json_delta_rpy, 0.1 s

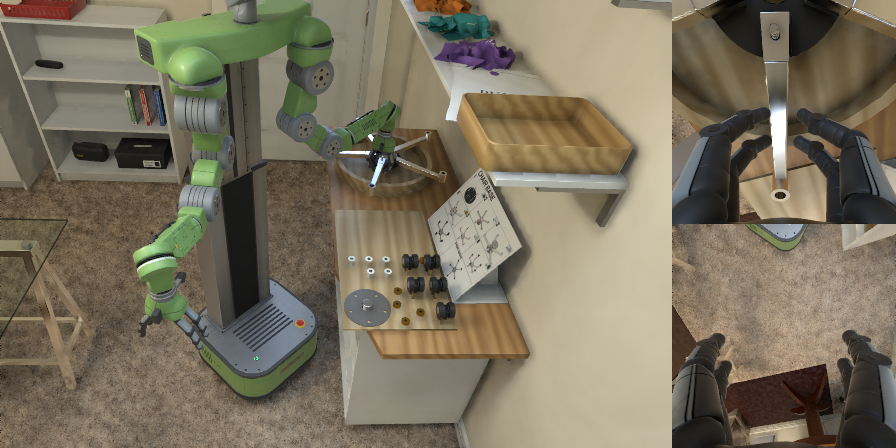R 325 -511 975, 0 0 -100, 86 52 0, 126, tips 18 -74 147, 18 74 147, -18 74 147, -18 -74 147. L 138 578 881, 0 0 -100, 91 42 0, 28, tips 18 21 146, 18 -23 147, -18 -22 147, -18 20 146. Base. Camera 1054 -813 1978, -48 59 -65, 74 67 7

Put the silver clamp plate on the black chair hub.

{"left": {"position": {"x": 21.9, "y": -11.7, "z": 2.3}, "rotation": {"roll": 0.0, "pitch": 0.0, "yaw": -4.2}, "grip": 0.28}}
